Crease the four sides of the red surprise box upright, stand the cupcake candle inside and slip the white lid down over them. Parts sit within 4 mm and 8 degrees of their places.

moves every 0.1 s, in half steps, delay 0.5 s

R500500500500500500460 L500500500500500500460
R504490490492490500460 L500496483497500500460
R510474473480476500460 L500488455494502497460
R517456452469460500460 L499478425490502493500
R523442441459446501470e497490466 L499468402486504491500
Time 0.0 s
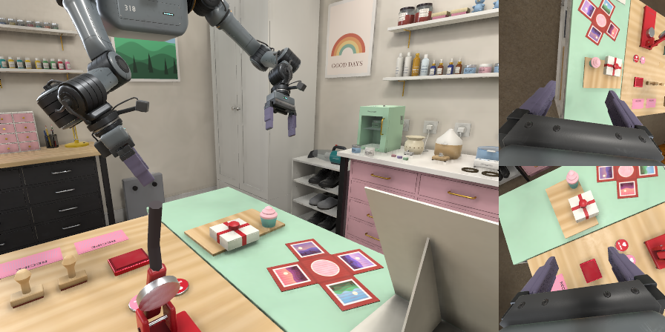C515 R437553418543588521543501410094e393489482 L525539499497588452420469449094e515468606

R527432439453436504500e499490467 L499458388485506490464
R533426442449430505500e497488466 L502450383485506487500
R536424445449428508500e496488467 L507442381483506483500
R539422451450426509500e497486466 L509436384483506480500
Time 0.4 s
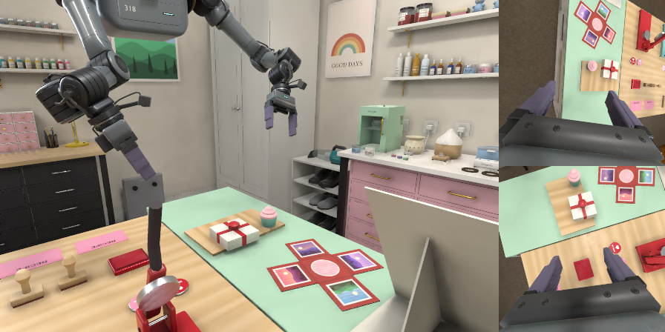C515 R438549414541590517554491416071e393489481 L525538493498586449419469451091e515470603

R540422461452426514500e497484463 L518428390483506477500
R540424466452426517500e496484465 L525420394483506474500
R540428475455424519500e497486466 L530420408486504474500
R540430481455424522500e497482466 L533426425487502476500
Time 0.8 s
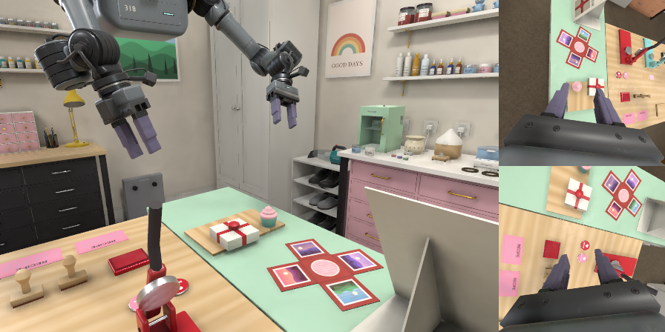C515 R445534400533595501587470461048e392486473 L525528468502579439414470458048e515474587

R541434488455426525500e495482466 L530436442490502479500
R540440495457426528500e495484472 L524450459492500483500
R538444502459428532500e496482473 L516468476494500489500
R537450509459428535500e495482472 L509486492497500494500
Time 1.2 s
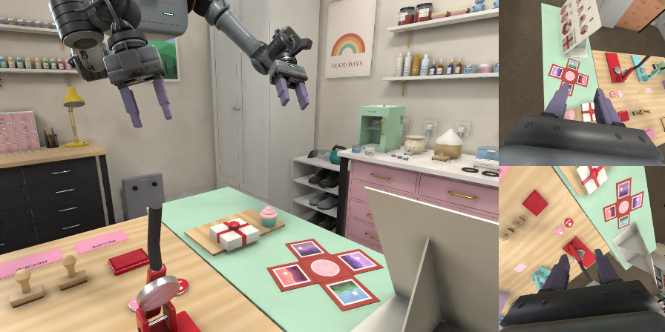C515 R453516392526595482594479526048e392483465 L530511443513570430408482465048e515474570

R537456514460428536500e496482473 L503494497
R534462517462430538500e496482473
R531468520461430541500e495482474 L500498500
R530474524463432545500e495482477
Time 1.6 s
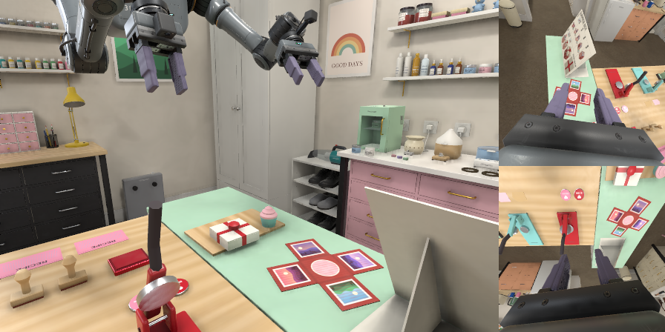C515 R462502390522591464564514575048e391479458 L536498432522562425406493467048e517470560

R525482528463434548500e493484479
R522490531464434549500e492484480
R518498533464434552500e490484479
R514502534464436555500e490486482
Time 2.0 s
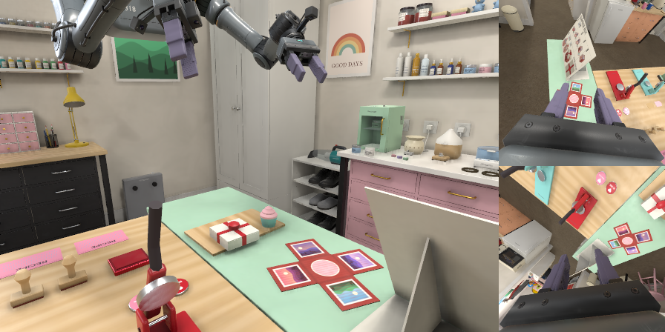C515 R470493393521583448508552585048e390475452 L536497431523562424406494467048e518469560

R508512534466438556500e489486483
R504518535467440558500e487488482
R498522533470446555500e489490486
R494524528474452551500e490490487
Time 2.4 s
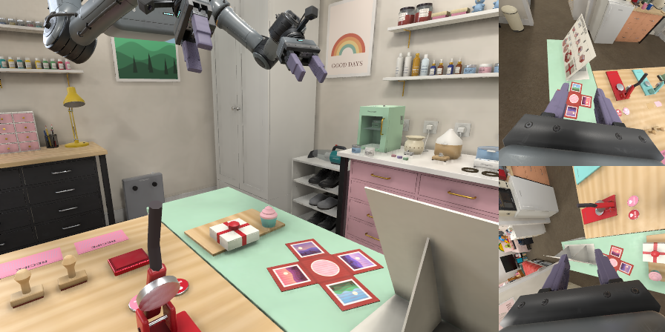C515 R476489399521574436447563556048e388471447 L536497431523562424406494467048e518469560

R493522521480460542500e492492489
R493520515486472531500e492494491
R494512511491482520500e493498496
R497506506496492510500e496500499
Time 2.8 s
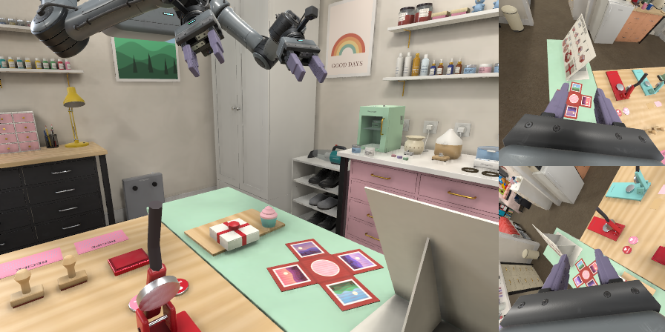C515 R477492407523566428408538506048e386468442 L536497431523562424406494467048e518469560

hold
R500500500500500500500
hold
hold
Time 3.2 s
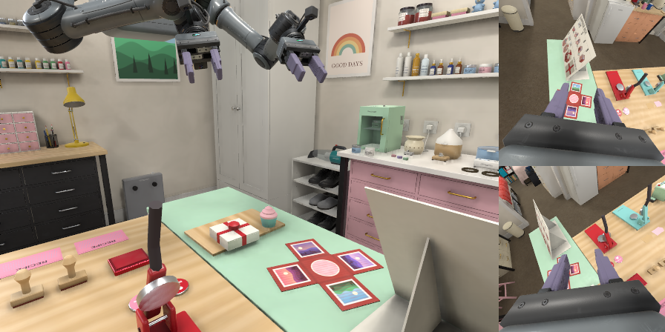C515 R476497412524562425403509476048e383466440 L536497431523562424406494467048e518469560

B501501500
B509505500
B521512500
B533520500
B542525500
R503500500 B546527500
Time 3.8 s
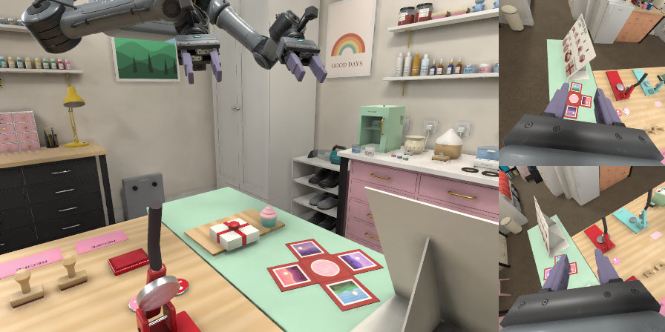C515 R476497412524561425404506474048e383466440 L536497431523562424406494467048e518469560

B544526500
B537522500
B526515500
B512507500
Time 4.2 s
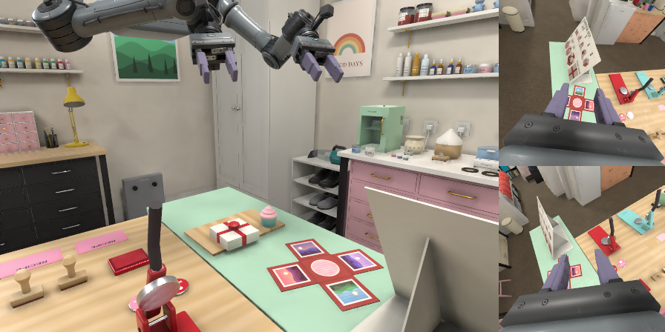C515 R487497408524561425404506474048e392466436 L548497426523561424406494467048e527469556

hold
hold
hold
hold
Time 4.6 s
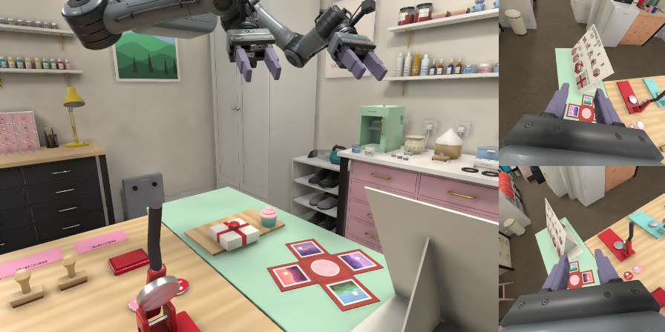C515 R507497400524561425404506474048e413466428 L568497419523561424406494467048e547469548

hold
hold
R500502500 L500502500
R500508500e500508500 L500508500e500508500
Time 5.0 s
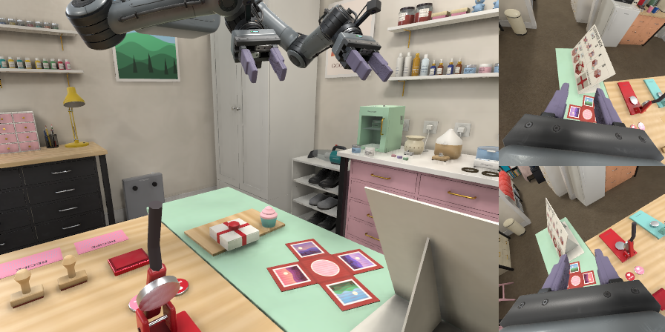C515 R508497399524561425404506474048e416466427 L569497418522562424406494467048e551469547

R500516500e500518500 L500516500e500516500
R500524500e501526501 L499524501e500524500
R500528500e501532501 L500528500e500530500
R500534500e500538500 L500536500e500536500
R500542500e499538499 L500542500e500540500
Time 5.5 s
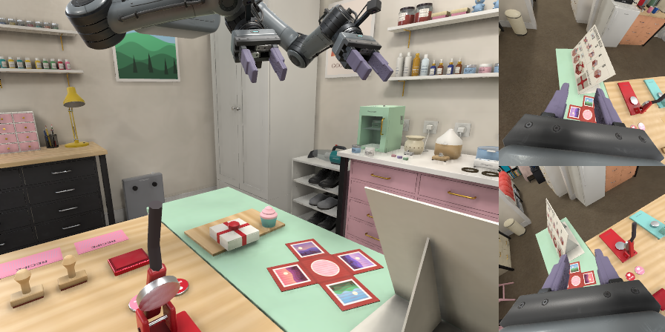C515 R509497399524561425404506474048e416466427 L569497418523561424406494467048e551469547

R500548500e499536496 L500548500e499542501
R500550500e500534494 L500550500e499542501
R500548500e500536497 L500546500e499542501
R500542500e500540500 L500540500e500542500
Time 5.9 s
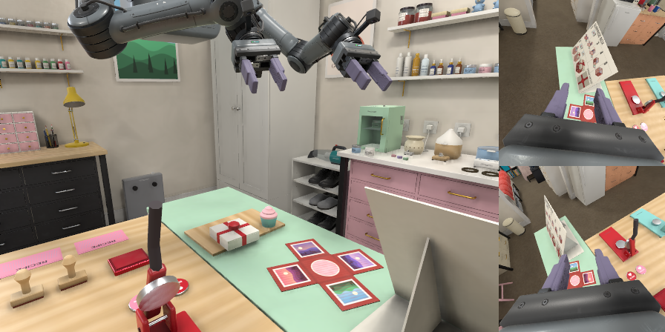C515 R509503399524561425404506474048e416471427 L569503418523562425406494467048e551474547

R500538500e499544501 L500538500e500540500
R501538501e499542501 L499538499e500540500
R500540500e500540500 L500540500e500540500
R500542500e501538499 L500542500e500542500
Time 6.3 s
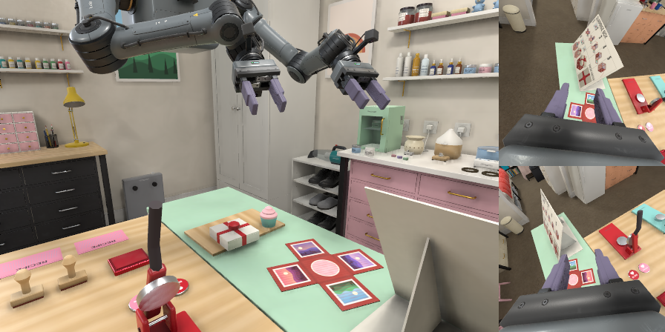C515 R508514399524561425404506474048e416479426 L569514418523562425406494467048e550483547

R500540500e500540500 L500540500e500540500
R500540500e500540500 L500542500e500540500
R500540500e500540500 L500540500e500540500
R500538500e500542500 L500538500e500540500
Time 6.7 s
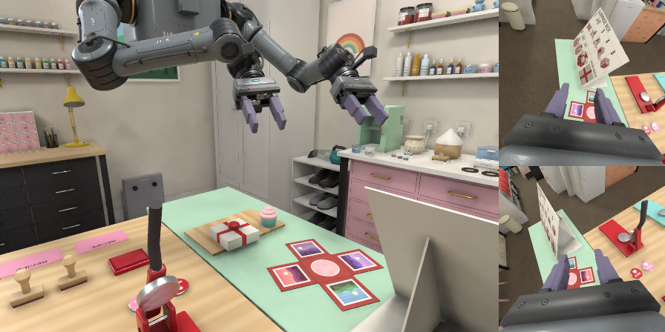C515 R509523399524561425404506474048e416488426 L569523418523561424406494467048e550492547

R500540500e500540500 L500540500e500540500
R500540500e500540500 L500540500e500540500
R500538500e500540500 L500540500e500540500
R500538500e500540500 L500538500e500540500
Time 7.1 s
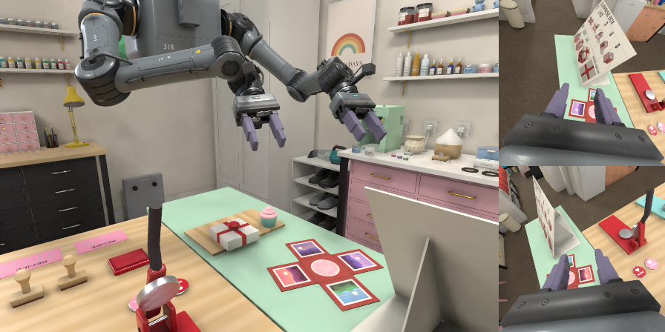C515 R509532399524561425404506474048e416497426 L569533418523562425406494467048e550502547

R500538500e501540501 L500538500e500540500
R500540500e500540500 L500540500e500540500
R500540500e500540500 L500540500e500540500
R500542500e500538500 L500540500e500540500
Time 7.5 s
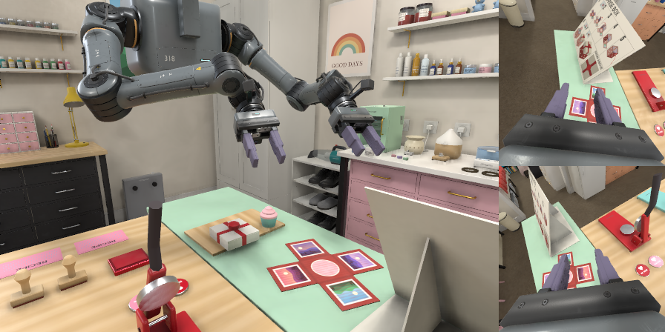C515 R509541399524561425404506474048e416506426 L569541418523562424406494467048e550511547

R500540500e500540500 L500538500e500540500
R500538500e500540500 L500540500e500540500
R500540500e500540500 L500540500e500540500
R500540500e500540500 L500540500e500540500
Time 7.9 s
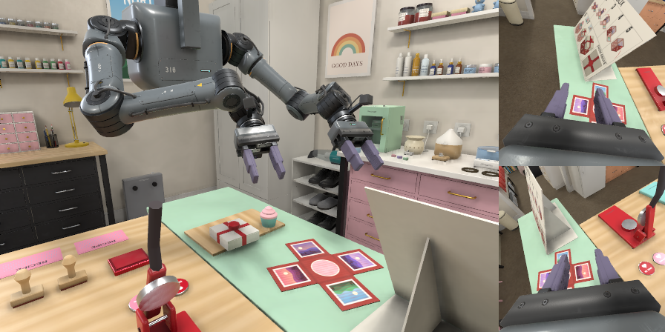C515 R509550399524561425404506474048e416515426 L569550418523562424406494467048e550520547

R500540500e500540500 L500540500e500540500
R500538500e499542501 L500538500e500538500
R500538500e500542500 L500538500e500538500
R500542500e500538500 L500540500e500540500
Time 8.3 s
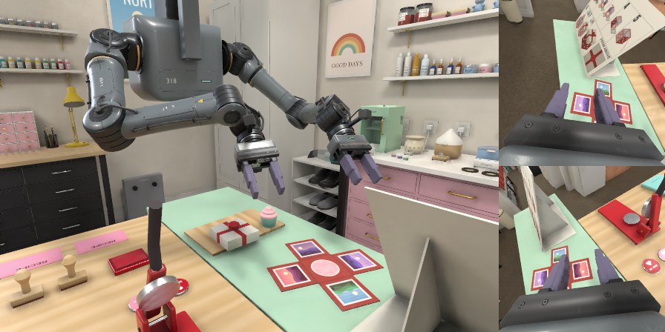C515 R509559399524561425404506474048e416524426 L569559418523562424406494467048e550528547

R500540500e500540500 L500540500e500540500
R500538500e500542500 L500540500e500540500
R500540500e500542500 L500540500e500540500
R500538500e500544503 L500536500e500540500
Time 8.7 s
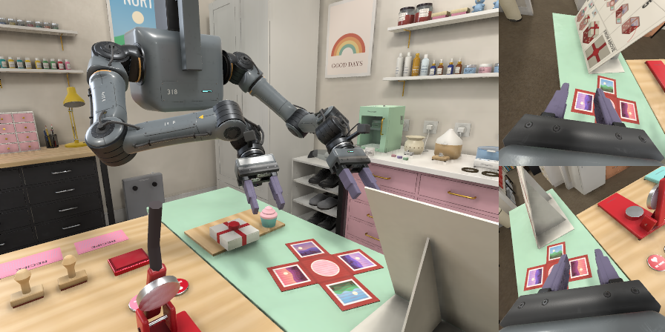C515 R509568399524561425404506474048e416533426 L569568418523562424406494467048e550537547

R500530500e501548507 L500530500e501538499
R501522501e501540507 L500522500e501530499
R500516500e500522503 L500516500e500520500
R500510500e500508500 L500510500e500508500
